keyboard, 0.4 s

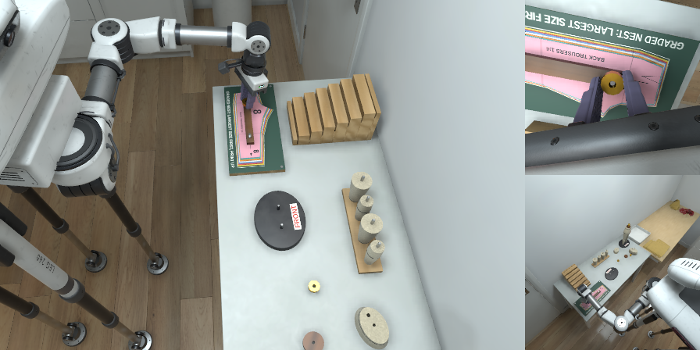R -41 951 844, -15 98 -8, -48 0 88, 27. Base. Camera 1010, 1 85 52, 100 -1 0

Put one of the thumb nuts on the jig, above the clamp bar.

> e9 z13
